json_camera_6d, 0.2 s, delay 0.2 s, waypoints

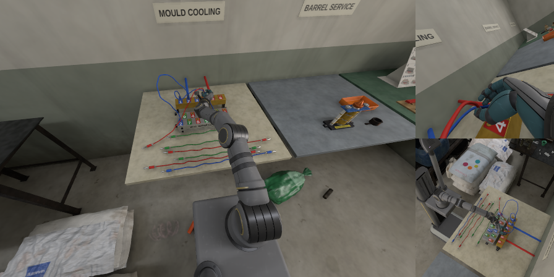R -20 -302 902, -43 -57 71, 90 -34 27, 14, tips 13 27 104, 20 54 105, 6 53 105. Base. Head -9 52. Camera 674, 0 -62 -78
{"arm": {"position": [-0.020, -0.302, 0.902], "rotation": [-0.090, -0.749, -0.657, 0.901, -0.343, 0.267], "gripper": 0.014, "thumb": [0.013, 0.027, 0.104], "index": [0.020, 0.054, 0.105], "middle": [0.006, 0.053, 0.105]}, "base": [0.000, 0.000, 0.000], "head": [-0.149, 0.899]}

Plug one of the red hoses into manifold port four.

{"arm": {"position": [-0.021, -0.305, 0.905], "rotation": [-0.090, -0.755, -0.650, 0.899, -0.343, 0.273], "gripper": 0.014, "thumb": [0.013, 0.025, 0.104], "index": [0.020, 0.052, 0.104], "middle": [0.006, 0.053, 0.106]}, "base": [0.000, 0.000, 0.000], "head": [-0.155, 0.893]}
